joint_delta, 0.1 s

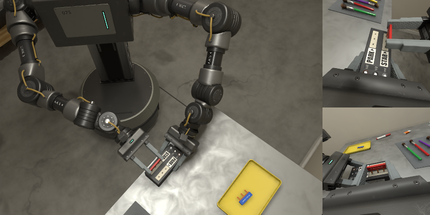R joints 79 -8 -77 60 -17 -26 -102, 723 235 70, 68 68 -27, 71 -70 0, 51. L joints -59 140 28 89 5 14 -71, 701 284 19, 56 -55 -62, -71 -71 0, 65. Torso joints 554. Camera 1009 270 1026, -46 0 -89, 7 100 -3

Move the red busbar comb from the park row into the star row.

R496499496497506502497490 L498501499499498502500490
